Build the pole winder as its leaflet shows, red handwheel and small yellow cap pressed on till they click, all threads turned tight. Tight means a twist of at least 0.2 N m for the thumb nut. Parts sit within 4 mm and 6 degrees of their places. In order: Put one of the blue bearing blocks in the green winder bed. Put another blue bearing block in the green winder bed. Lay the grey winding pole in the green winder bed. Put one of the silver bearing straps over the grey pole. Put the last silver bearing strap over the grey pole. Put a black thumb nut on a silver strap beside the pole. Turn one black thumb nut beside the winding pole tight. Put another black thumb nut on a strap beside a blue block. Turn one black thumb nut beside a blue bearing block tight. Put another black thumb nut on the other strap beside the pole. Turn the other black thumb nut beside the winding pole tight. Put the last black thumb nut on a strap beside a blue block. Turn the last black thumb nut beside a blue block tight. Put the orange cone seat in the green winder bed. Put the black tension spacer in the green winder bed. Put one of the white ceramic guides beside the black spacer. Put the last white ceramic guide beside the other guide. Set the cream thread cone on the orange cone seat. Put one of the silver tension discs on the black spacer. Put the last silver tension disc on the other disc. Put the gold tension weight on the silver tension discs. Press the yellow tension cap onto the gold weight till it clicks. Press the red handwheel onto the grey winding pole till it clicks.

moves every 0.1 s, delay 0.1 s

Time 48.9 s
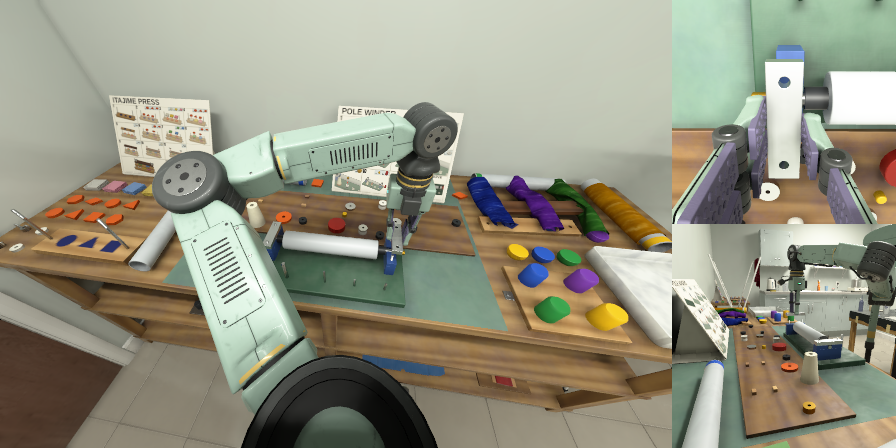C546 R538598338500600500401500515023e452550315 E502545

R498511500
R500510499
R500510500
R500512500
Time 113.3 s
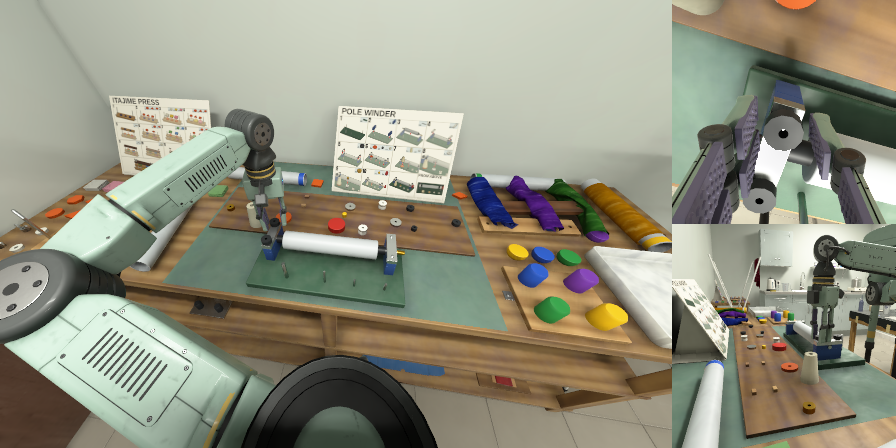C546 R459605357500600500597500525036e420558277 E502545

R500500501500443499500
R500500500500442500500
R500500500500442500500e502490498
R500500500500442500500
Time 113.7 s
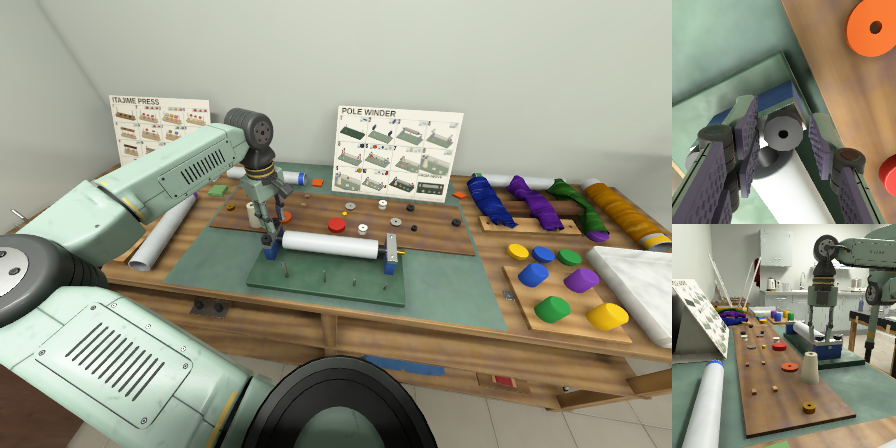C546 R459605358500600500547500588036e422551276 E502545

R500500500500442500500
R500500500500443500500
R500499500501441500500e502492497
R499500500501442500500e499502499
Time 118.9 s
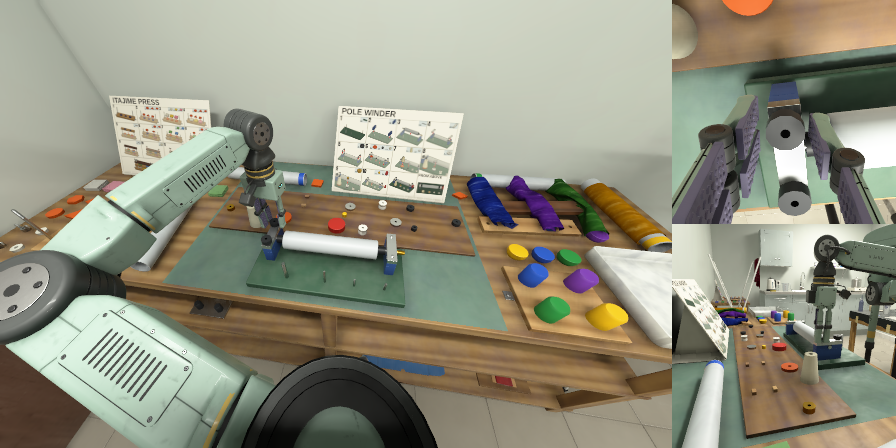C546 R459605358500600500596500474036e420560278 E502545

hold
R501500500500477500500
R501500500500454500500
R500500499500443500500
R500500500500443500500
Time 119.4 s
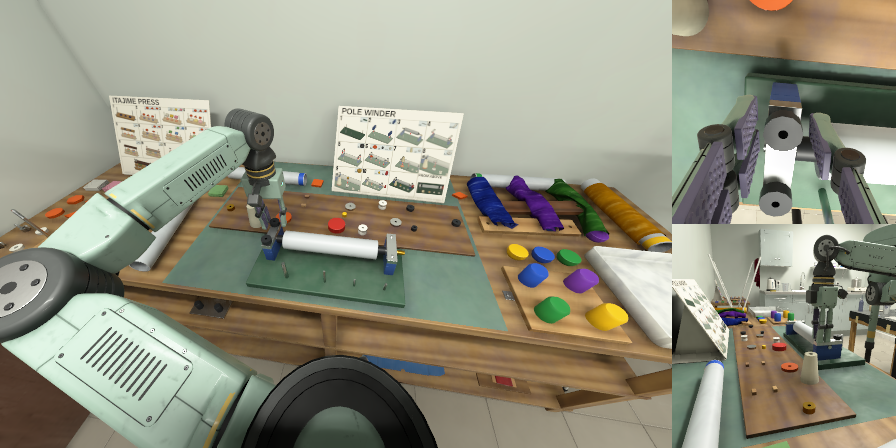C546 R459605358500600500600500505036e420559278 E502545

R500500500500443499500
R500500500500442499500
R499500500500441500500
R500500500500442500500e504482496
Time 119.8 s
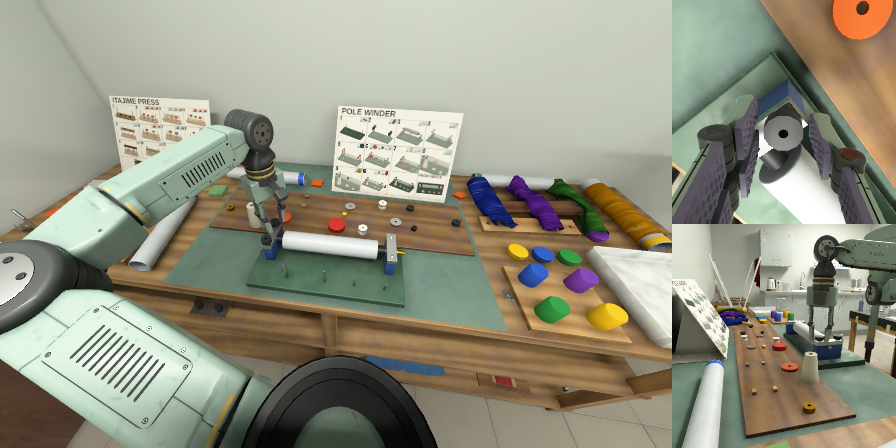C546 R459605358500600500564500577036e421554276 E502545

R500500501500442500500
R500499500500443500500
R500500500500443500500e501494497
R500500500501442500500e499501499
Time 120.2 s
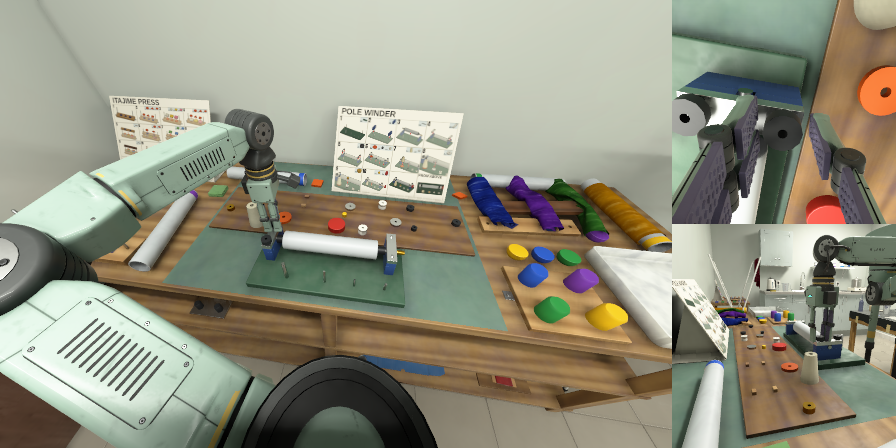C546 R459605358500600500487500599036e423547275 E502545

R500500500500442499500
R500500500500442499500e500501500
R499500500500441500500e500500500
R500500500500443500500e501498500
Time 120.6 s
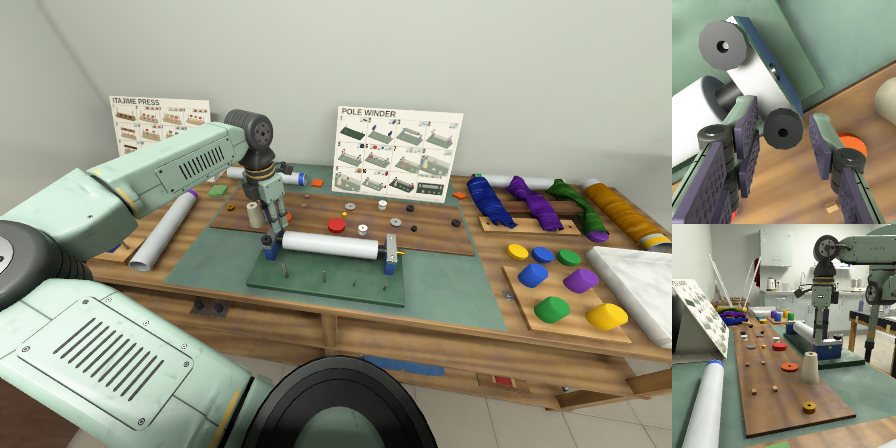C546 R459605358500600500417500556036e423546275 E502545

R500500500500442500500e500501501
R500500499500443500500
R500500500500442500500e498505500
R500499500500442500500
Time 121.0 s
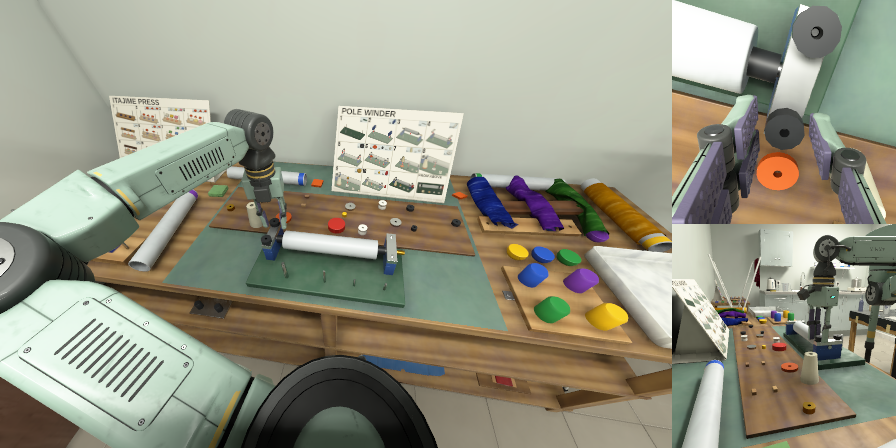C546 R459605358500600500403500477036e423546275 E502545

R500501500500442499500e500499499
R499500500500442500500e499502500
R500500500500443500500
R500500500500443500500e500500500
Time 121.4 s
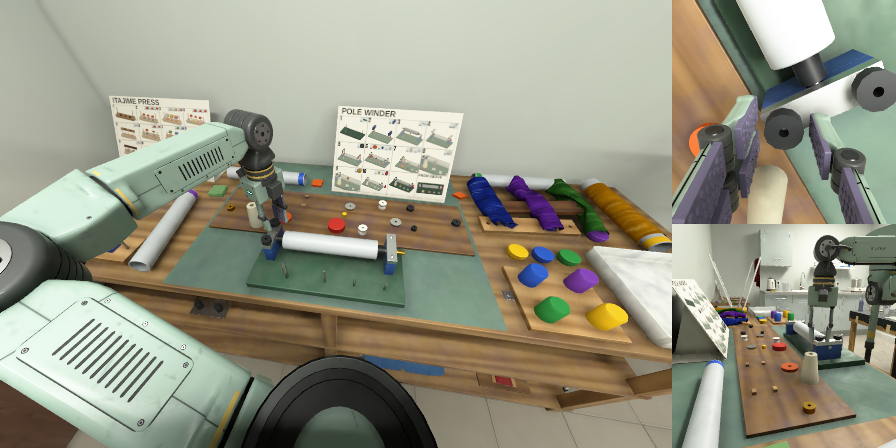C546 R459605358500600500443500418036e423547275 E502545

R500500499500441500500e500502501
R500500500500445499464
R500500500500461499500
R500500500500479500500
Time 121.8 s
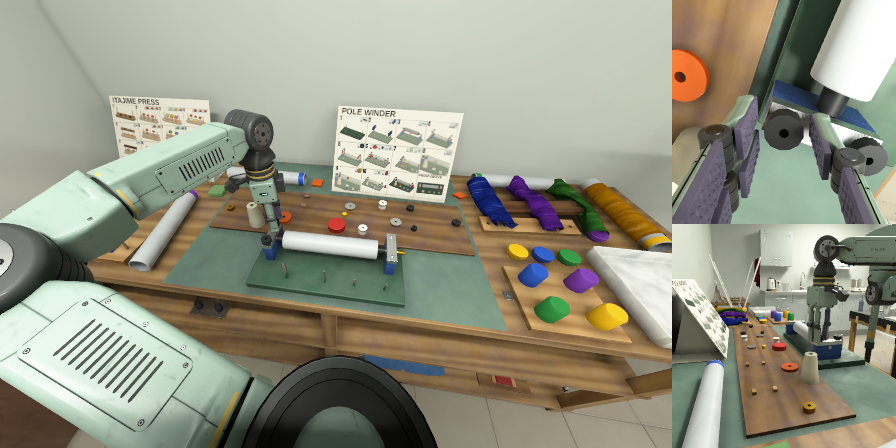C546 R459605357500600500521500402036e423546275 E502545

R501501500500492500500
hold
hold
R500500501500523500500
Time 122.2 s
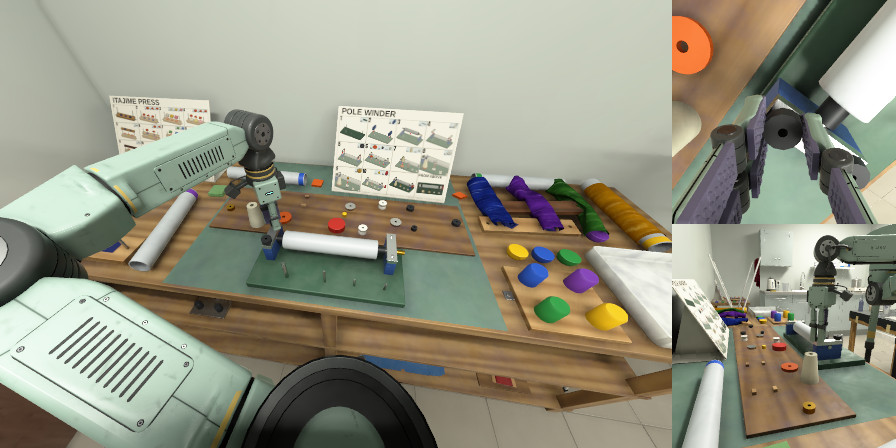C545 R459605357500600500548500412025e423544274 E502545

R500500501500546500500
R500500501500556500500
R500500501500557500500
R500500501500558500500
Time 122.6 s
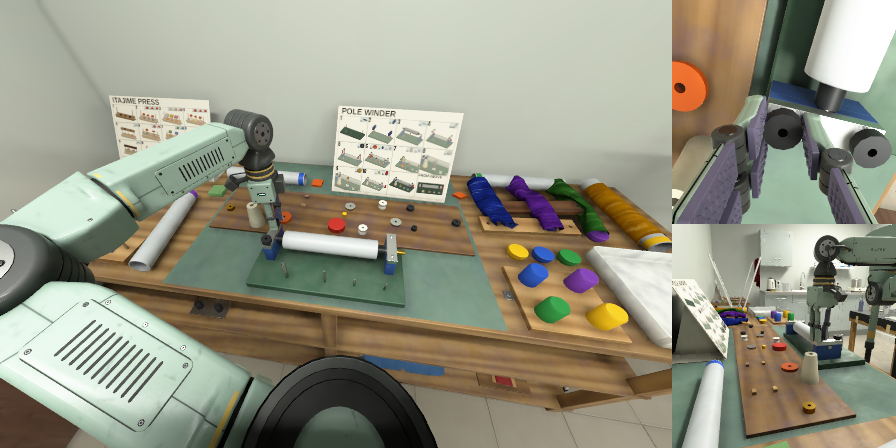C546 R459605357500600500501500400024e422548275 E502545

R501500501500557500500e496518504
R501500501500556500500
R501500501500556500500
R501500500500555500500
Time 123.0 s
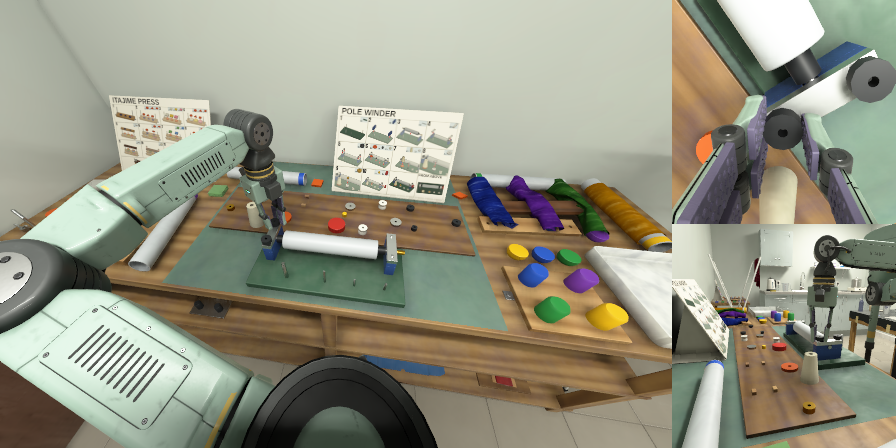C546 R459605357500600500427500432024e421555276 E502545

R501500500500556500500
R501500500500557500500
R501500500500557500500e499502499
R501500500500556500500e500496498
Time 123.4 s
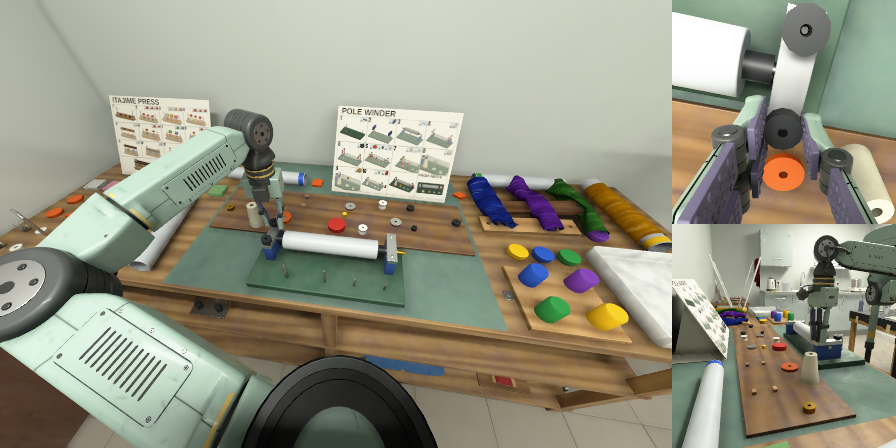C546 R459605358500600500400500505024e420559278 E502545

R500500500500556500500
R500500500500556500500
R500500500500556500500e500500500
R500500500501557500500e500494497
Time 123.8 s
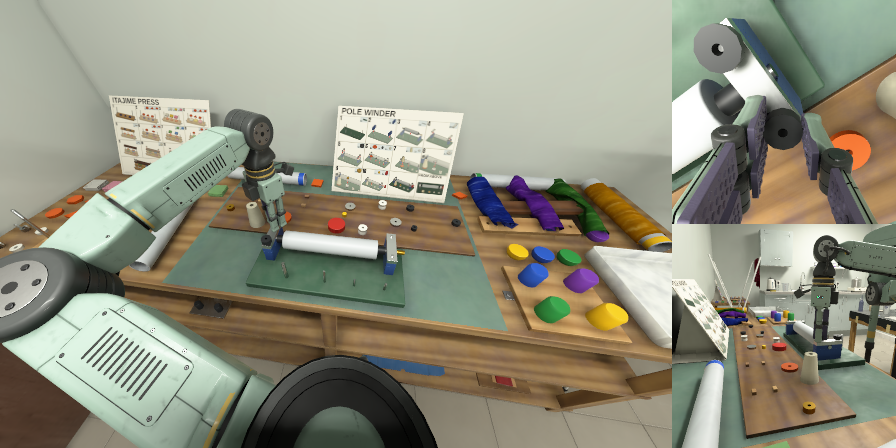C546 R459605358500600500434500575024e420560278 E502545

R500500500501556500500
R500500500501555500500
R500500500501555500500e500500500
R499500500501556500500e500494497
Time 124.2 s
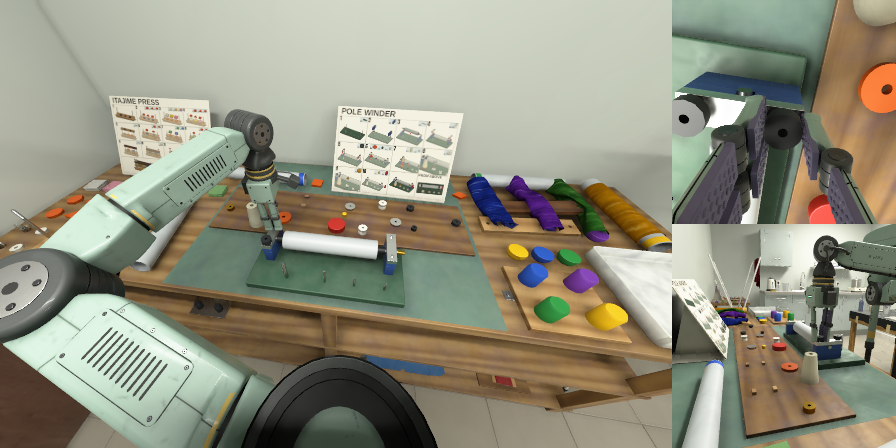C546 R459605358500600500509500600024e420560278 E502545

R499500500501556500500
R499500500501556501500
R499500500501557501500e500499499
R499500500500556500500e501492498
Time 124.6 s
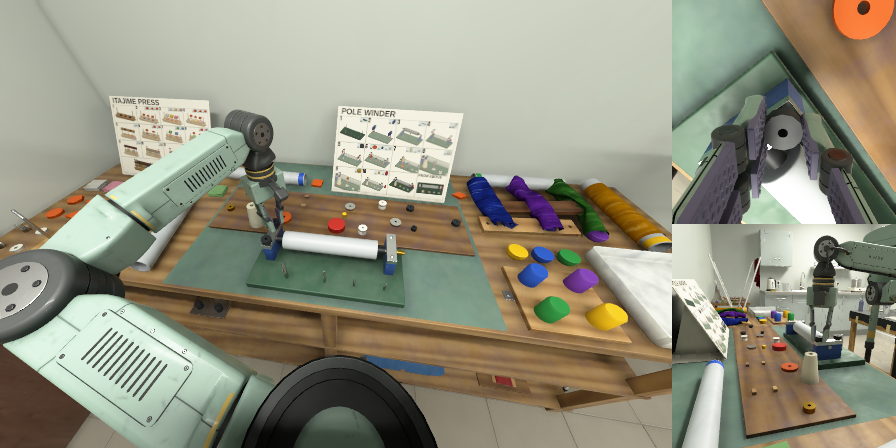C546 R459605357500600500578500563024e420560278 E502545

R499499500500554500500
R500499501501535500500
hold
hold
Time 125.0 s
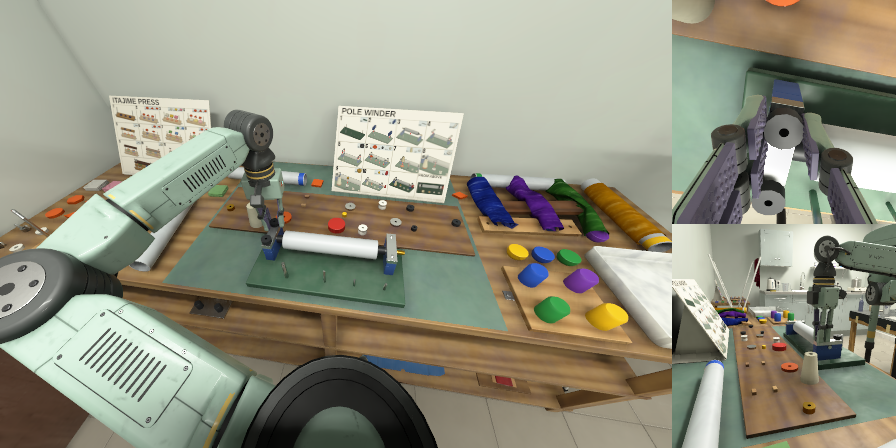C546 R459605357500600500600500504024e420559277 E502545

hold
R500499501500502500512
hold
hold
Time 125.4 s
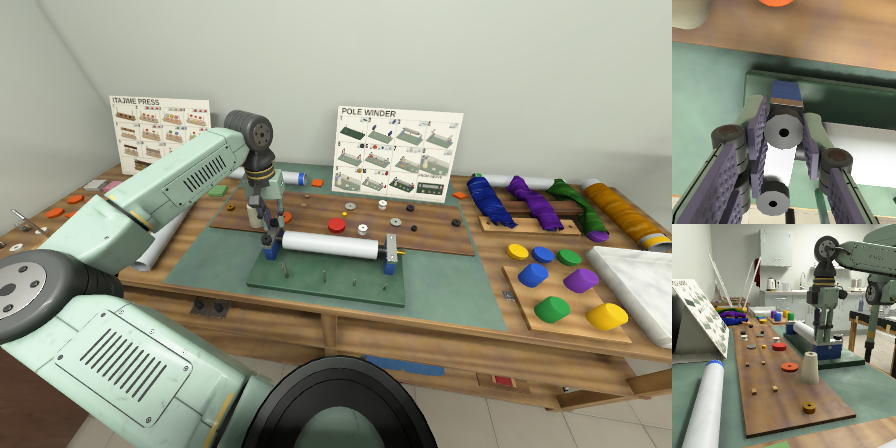C546 R459605357500600500600500498025e420560277 E502545

hold
hold
hold
R500494500
R500483500
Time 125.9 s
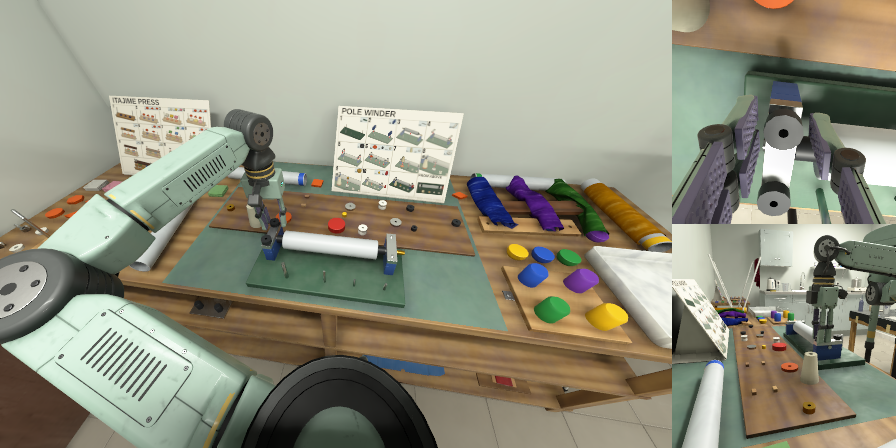C546 R459605357500600500600500497036e420559277 E502545

R508476501500496500508
R521476503500488500500
R534485505500479501500
R544498507500473500500
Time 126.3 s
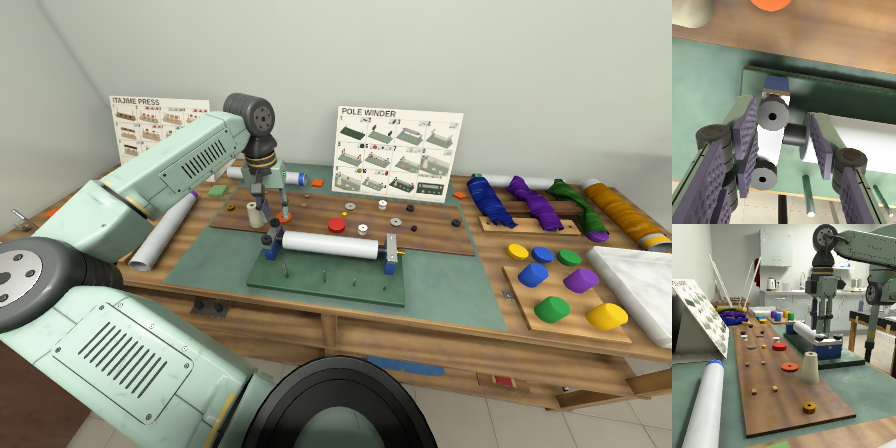C546 R463597358500600500600500505041e422555280 E502545

R550506507500470500500
R553508508500469500500
R553508508500468500500
R552508507500468499500
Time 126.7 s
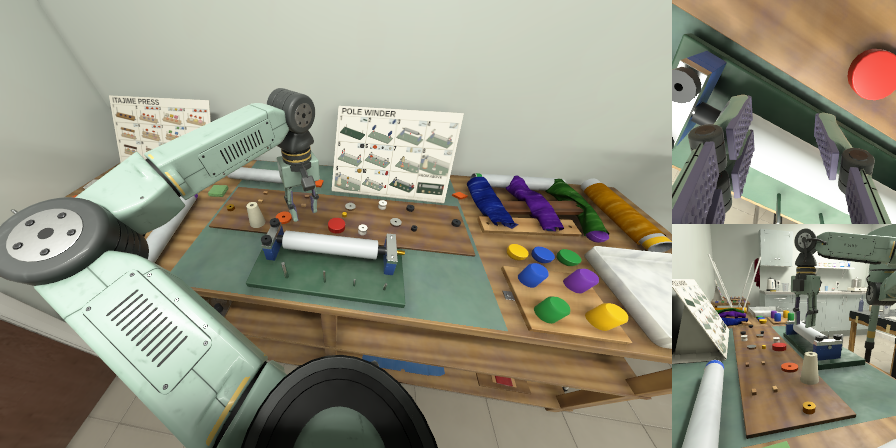C546 R483598361499600500589501545044e429549290 E502545

R553509507501468499500
R551508507501469499500
R551508507500469499500e527503530
R552508508500468499500e530506532
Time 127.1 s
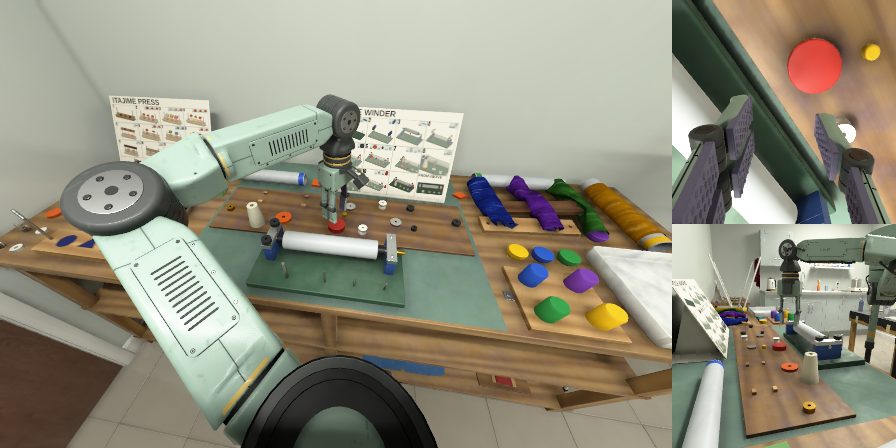C546 R505601364499600500560500580044e440545301 E502545

R552509508500468500500e533501529
R552508507501468500500
R552508507501469500500e536504526
R552508507501469499500e537512527
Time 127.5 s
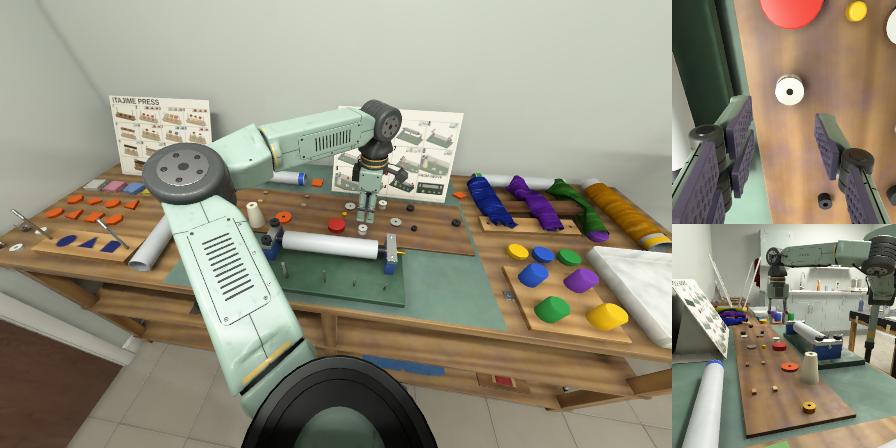C546 R526605367499600500519500598044e454545314 E502545

R552509508500468499500
R552509507500468499500
R551508507501468500500
R552508507501468500500
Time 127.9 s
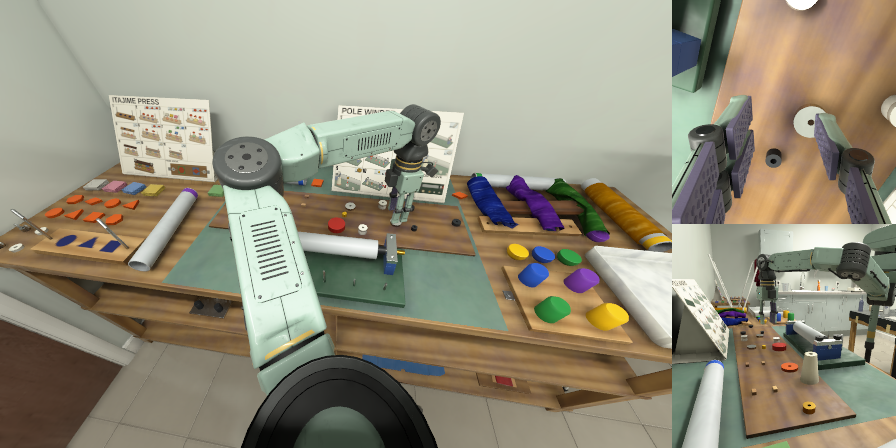C546 R548608370500600499474501596044e471548324 E502545

R553508508501468500500
R551508508501469499500
R551508507501469499500
R551508507501469500500
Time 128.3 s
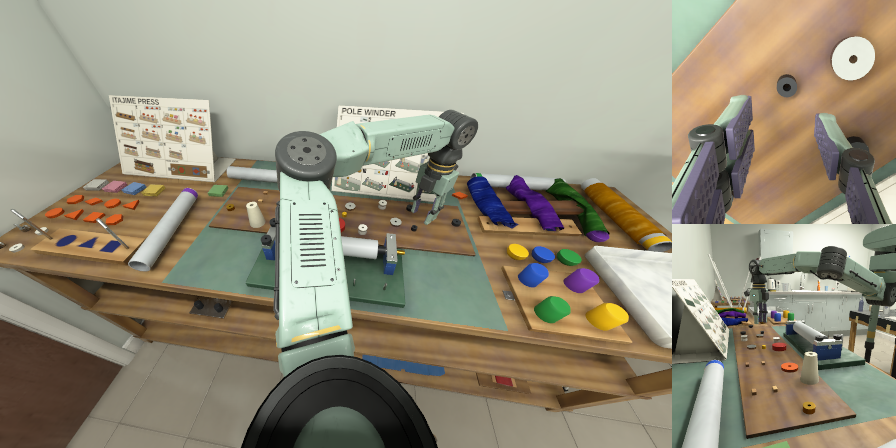C546 R570612373499600500433500575044e491549330 E502545

R551508508501469500500
R548508508501471499500
R540507506501475499500
R531505505501481500500
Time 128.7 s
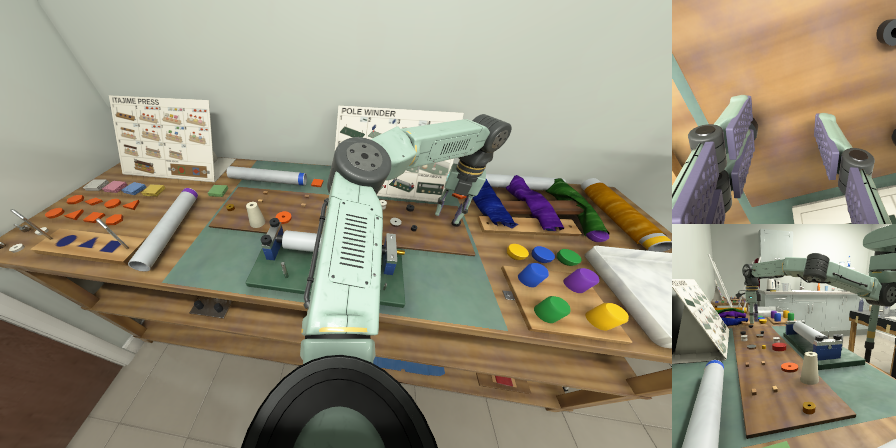C546 R591615376500600500408500539044e513552331 E502545

R518503504501488500500
R508501502
hold
hold
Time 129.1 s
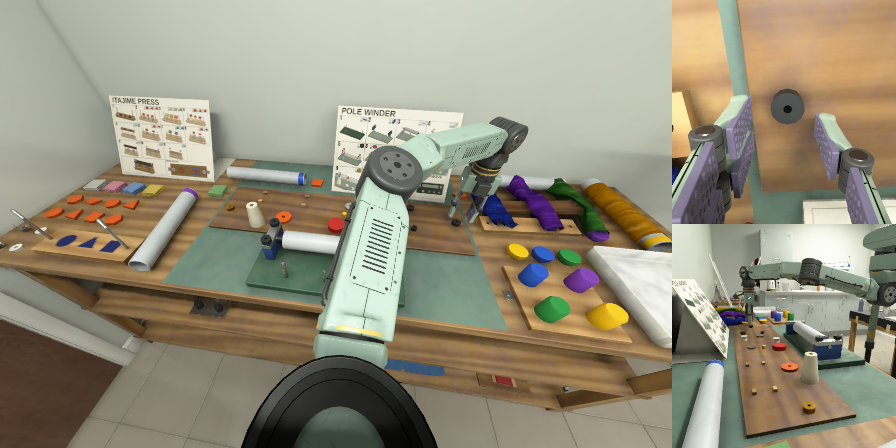C546 R600616378499600500402499521044e524555329 E502545

R499500500500500500500
hold
R499503499
R497509497
R496515497
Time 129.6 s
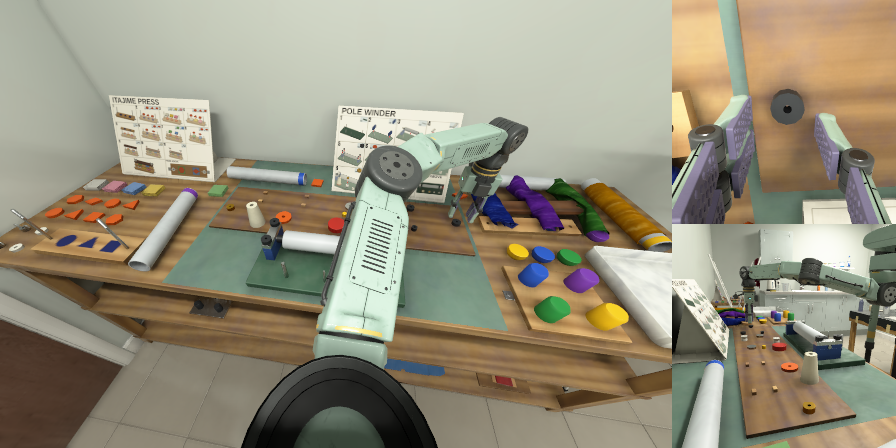C546 R600617378500600500402500521044e524555330 E502545

R498517499
R500513500
R500507499
hold
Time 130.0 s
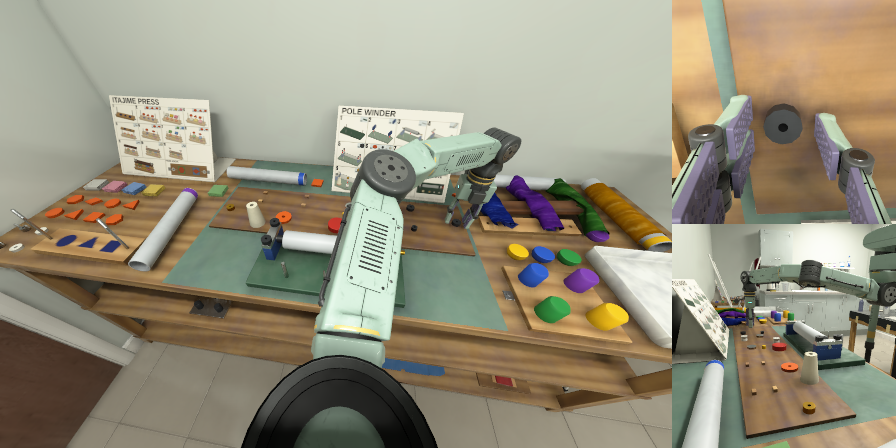C546 R599622377500600500402500521044e522557330 E502545

hold
hold
R500500500500500499460
R500500500500500500460
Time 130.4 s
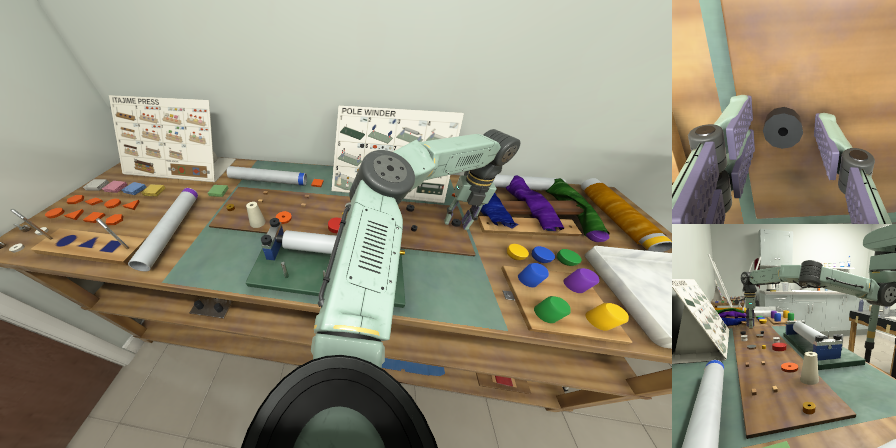C546 R599623377500600500402500521044e521557331 E502545

R500500500500500500460
R501500500500500500461
hold
hold
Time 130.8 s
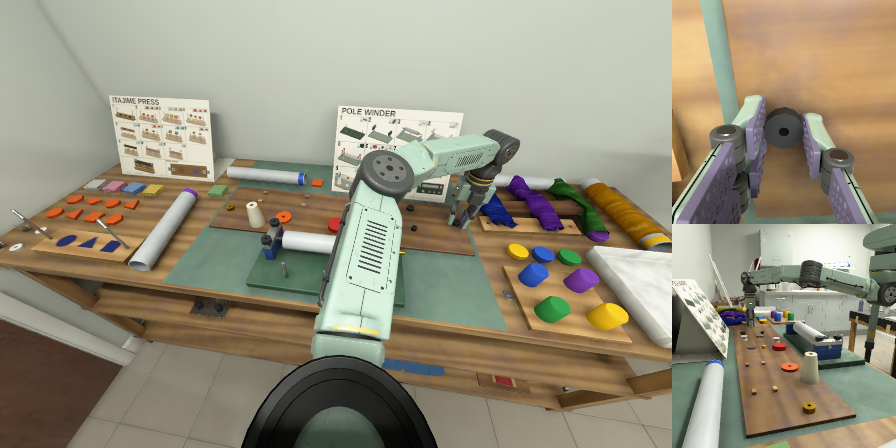C546 R599623377500600500402500521026e521557331 E502545

hold
hold
R499495500
R498485499
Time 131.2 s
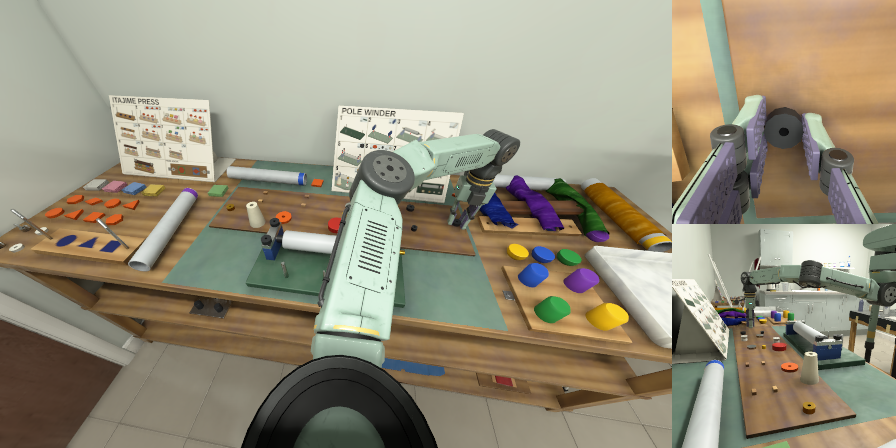C546 R599623377500600500402500521025e521557331 E502545

R491478493500495500500
R480479485500485500500
R470482479500477500500
R464484475499474500500
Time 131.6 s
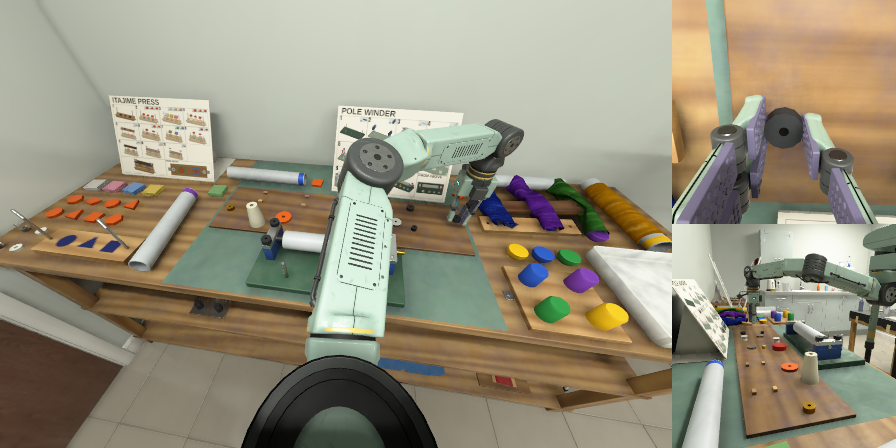C546 R593615373500600501400500507025e516552330 E502545

R463485473498474500500e453489498
R463485472498474500500e453502500
R462486473499473501500e454507499
R462485473499473501500e457503495
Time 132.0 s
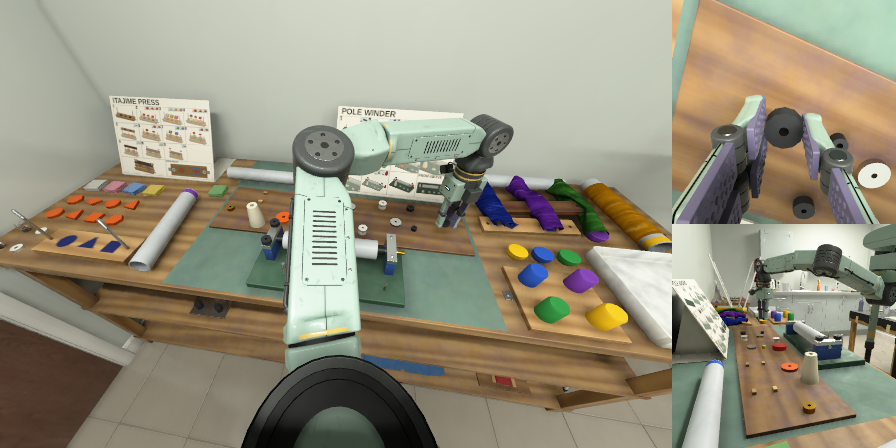C546 R580610363501600501403501475025e496546329 E502545

R462485473499473500500e459495490
R463485473499473500500e460499489
R463484473499473500500e461498487
R463485473498473501500e463492483
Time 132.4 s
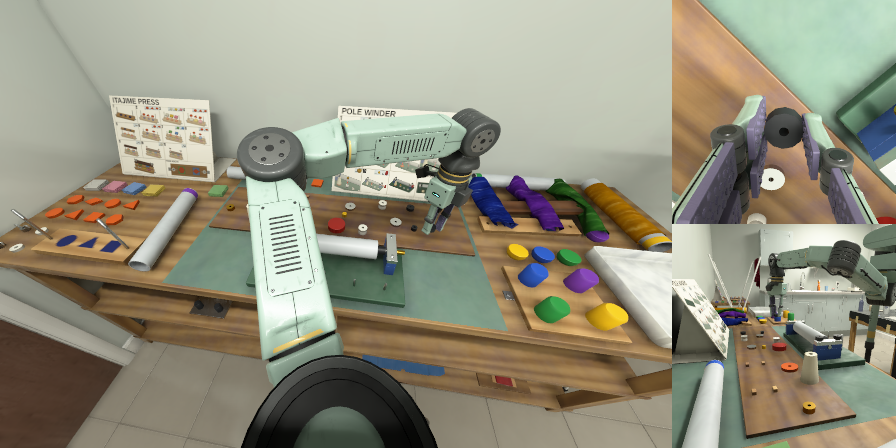C546 R563603350501600501423501436025e478546326 E502545

R463485473498473501500e464495483
R462485472499473500500e463501482
R463485474499474500500e464498479
R466486476499476501500e469491476
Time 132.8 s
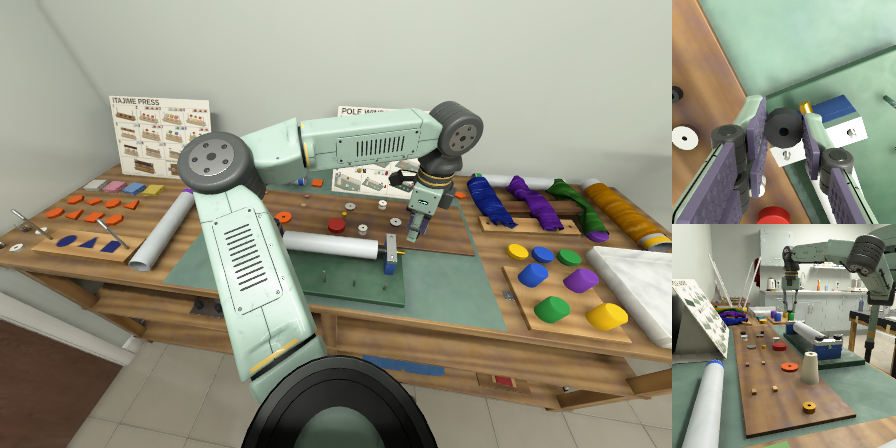C546 R549597340501600501449501414025e461544318 E502545

R471488479499479501500
R478491484499484500500
R487495490499490500500
hold
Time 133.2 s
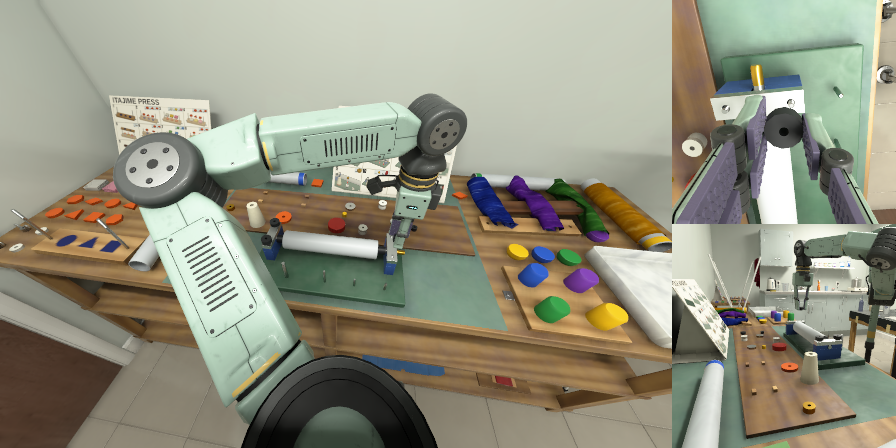C545 R537592331501600501477501403025e450541309 E502545

hold
hold
R499508500500495500500
R499516500500490500500
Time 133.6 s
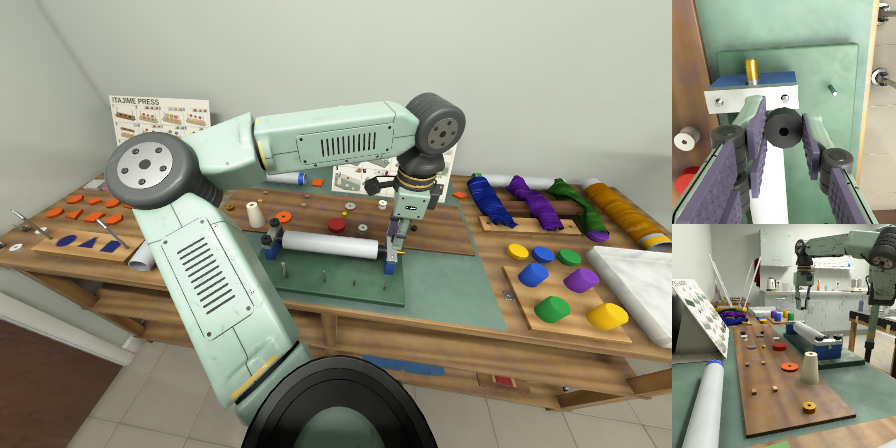C546 R536592331500600500479500402025e449540307 E502545

R499520500500489500500
R500521499500491500500
R500517499
R500512500500498500500
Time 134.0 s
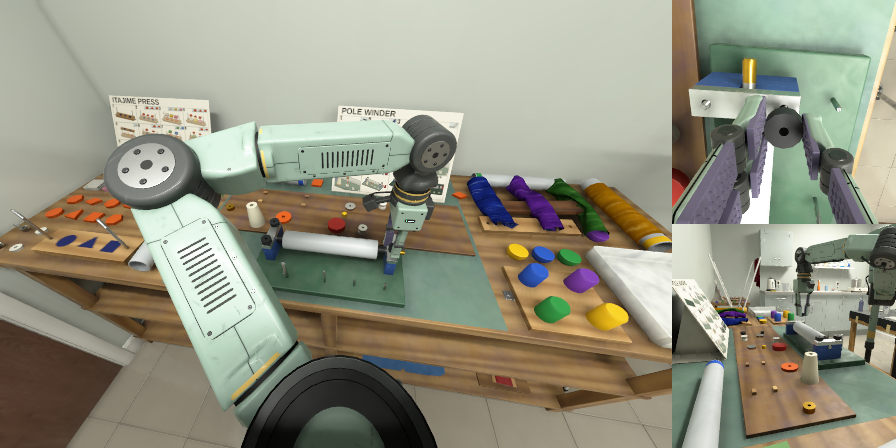C546 R536599330500600500493500400025e449541307 E502545

R500509500
R500508500
hold
hold
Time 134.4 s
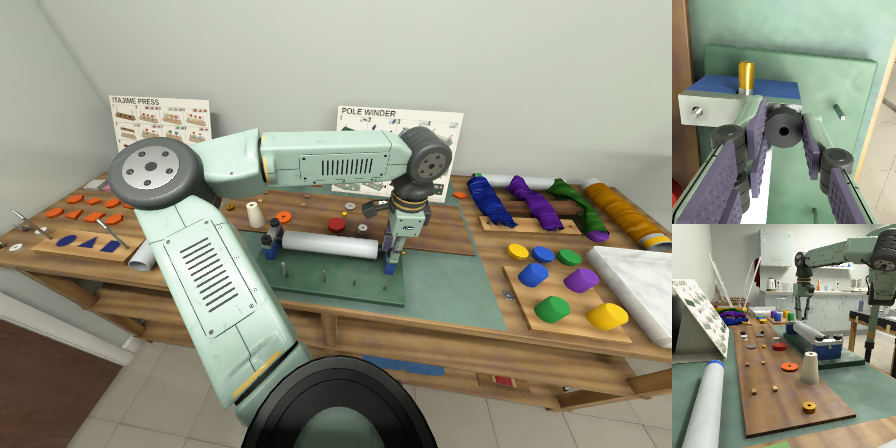C546 R536604330500600500495500400025e448542308 E502545

R500501500500523500500e498514506
R500501501500545500500
R500501501500557500500
R500501501500556500500
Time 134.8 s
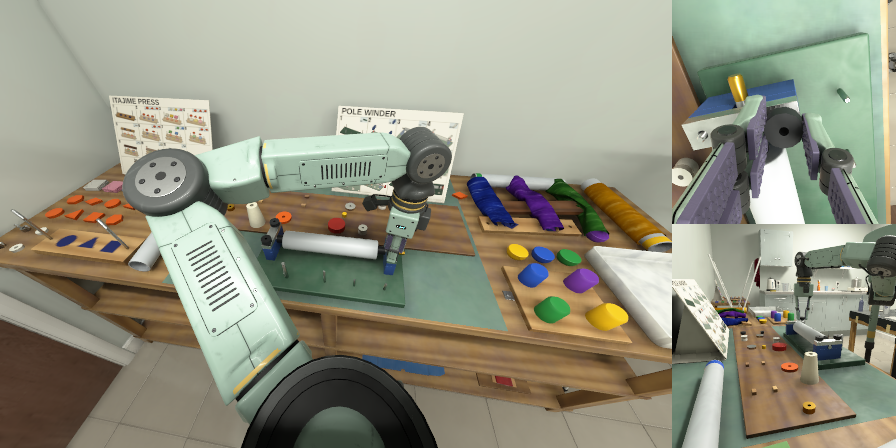C546 R536604330500600500456500410024e448547310 E502545

R500501501500557500500e499525509
R500501501500556500500
R500501501500557500500e501513505
R500501501500558500500e501505502
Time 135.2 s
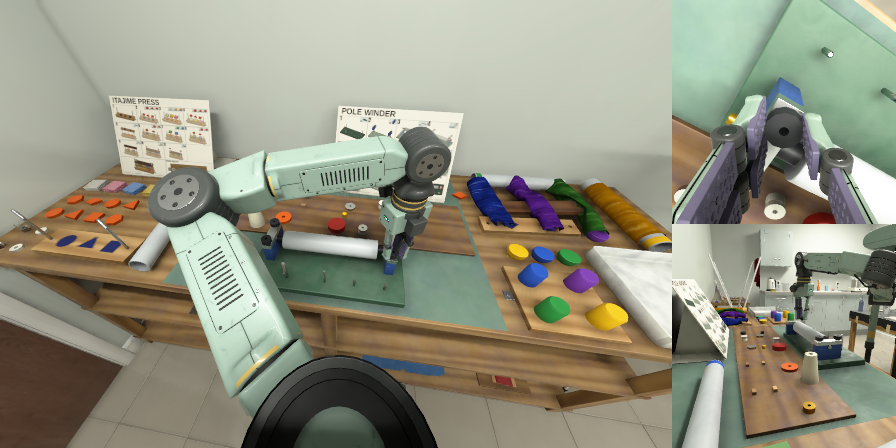C546 R536604331500600500405500470024e448556314 E502545

R500501501500557500500
R500501501500556500500e500501500
R500501501500556500500
R500501501500557500500e499498499
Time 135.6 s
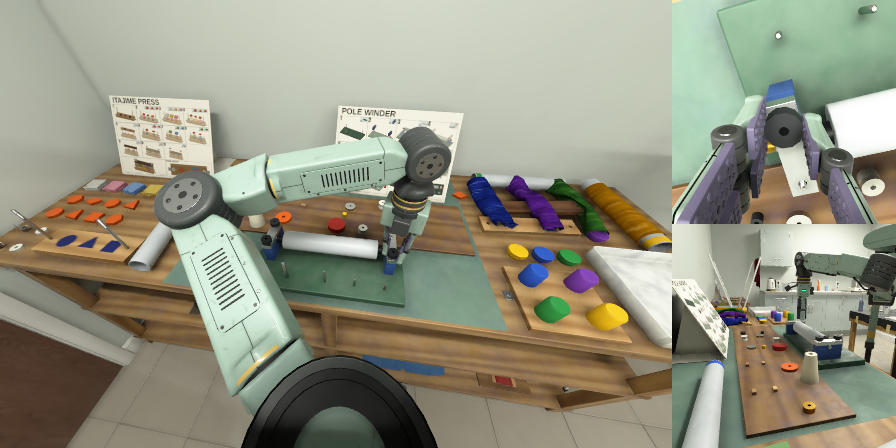C546 R536604331500600500412500548024e449558314 E502545

R500501501500558500500e501498500
R500501500500557500500e500500500
R500501500500557500500e500500500
R500501500500557500500e501502501
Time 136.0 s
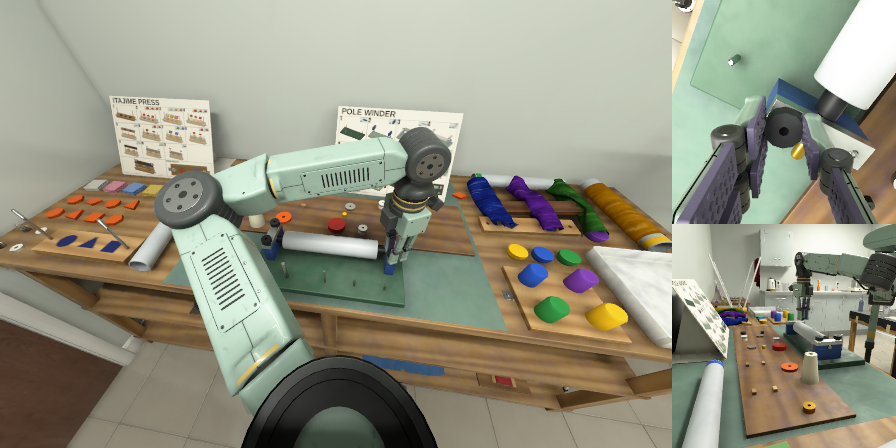C545 R536604330500600500475500597024e449558315 E502545

R500501500501557500500e500497499
R500501500500558500500e500500500
R500501500500556500500e501499500
R500501500501556500500e501500500
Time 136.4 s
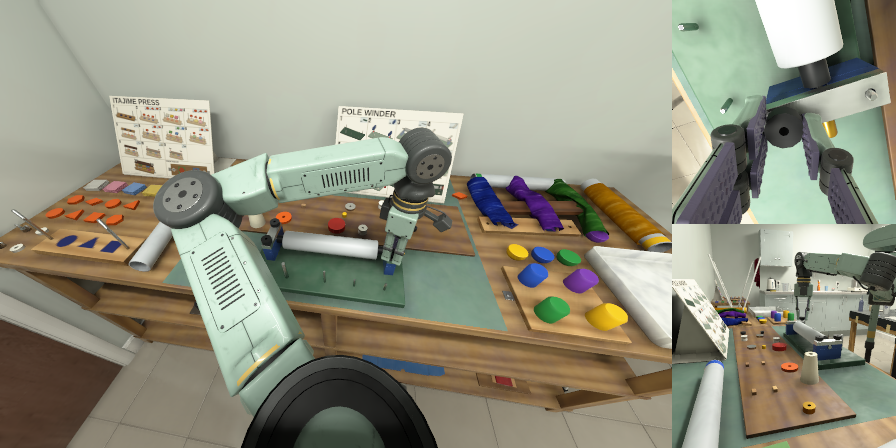C545 R536604330500600500554500584024e449557315 E502545

R500501500500556500500e501502501
R500501500500556500500e499499499
R500501500500556500500
R500501500500555500500e499498499
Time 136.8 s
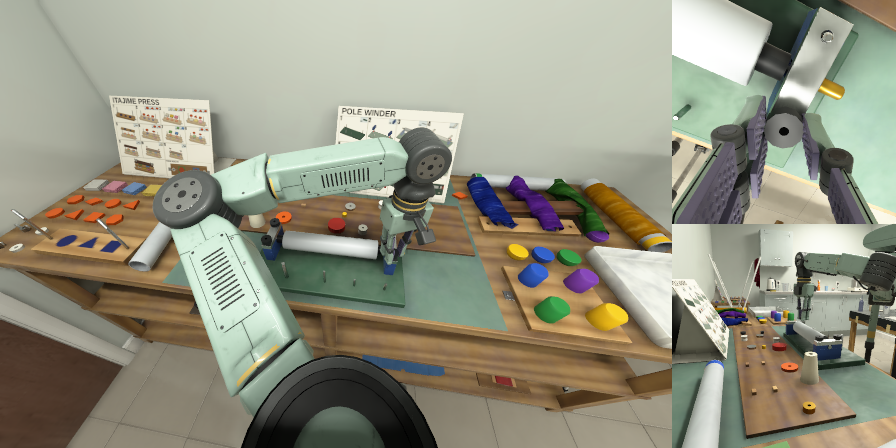C546 R536604330500600500598500519024e448557314 E502545

R500501500500557500500e500500500
R500501500500557500500e500497499
R500501500500556500500e500501500
R500501500500554500500
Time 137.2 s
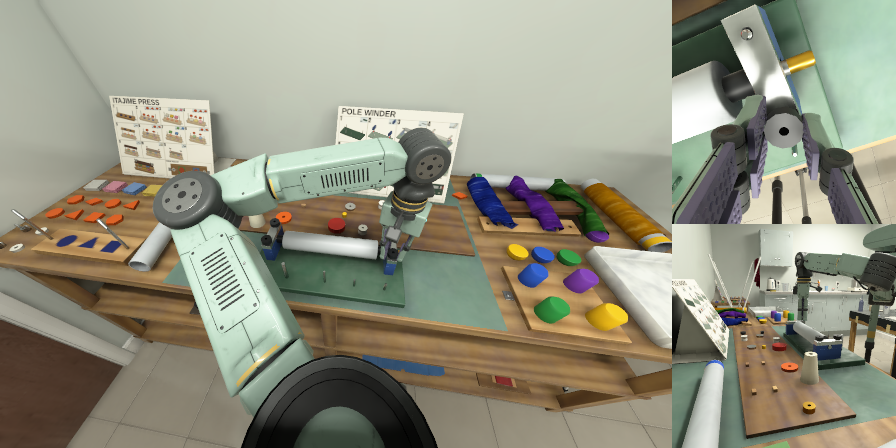C546 R536604330500600500581500442024e448558314 E502545

R500501501500544500500
R500501500500530500512
R500501500500516500500
R500500500500507500500
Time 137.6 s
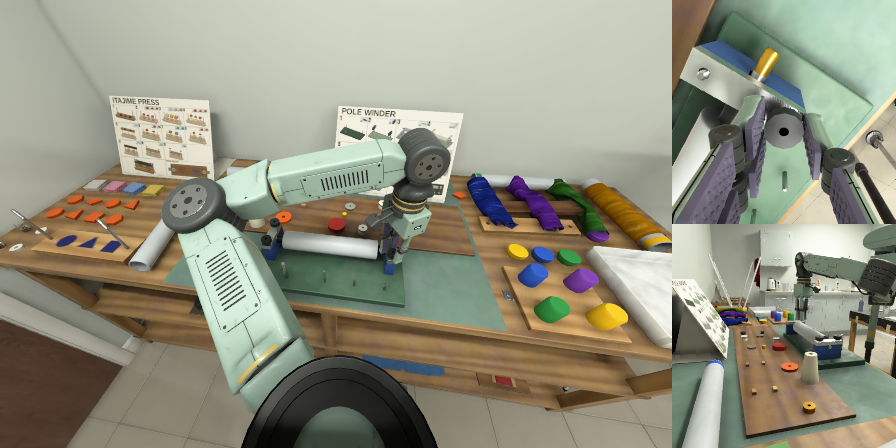C546 R536604330500600500541500409027e449561315 E502545

hold
hold
hold
R500500500500477500500e498489496
R500500500500454500500
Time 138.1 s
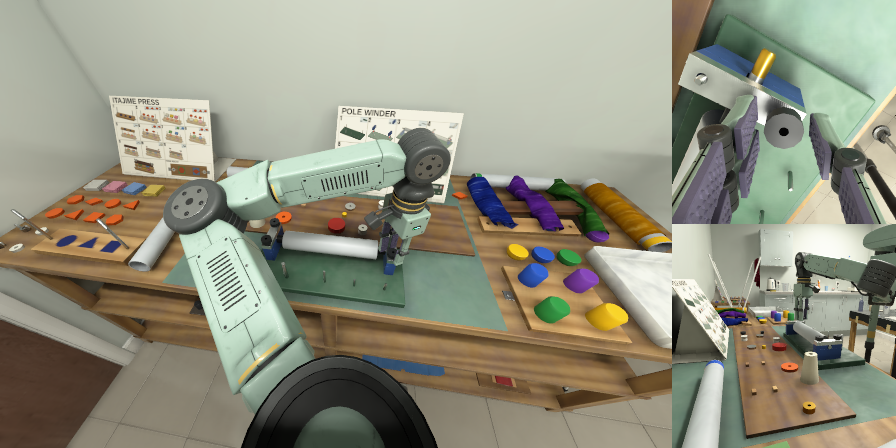C546 R536604330500600500535500407037e449562316 E502545

R500500500500443500500
R501500500500442500500
R501500500500442500500
R501499500500442499500
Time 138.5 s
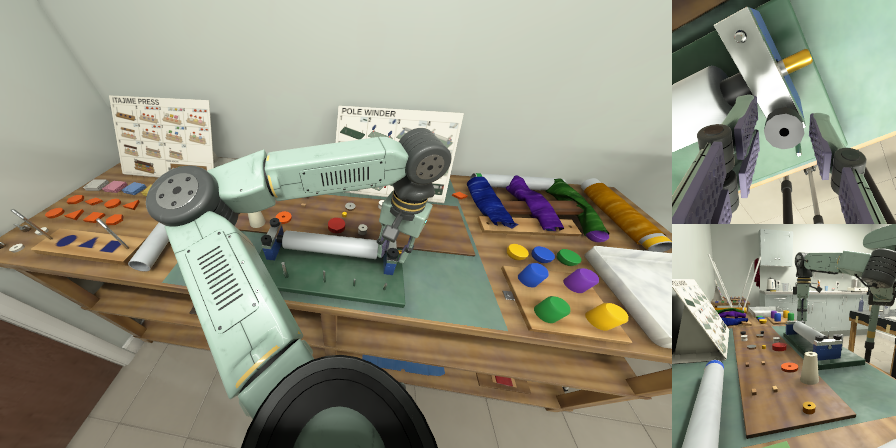C546 R536604330500600500589500454037e448554313 E502545

R500500500500443499500
R500500500500443500500e500490496
R500500500500442500500e501496499
R501500501500443500500e500501501
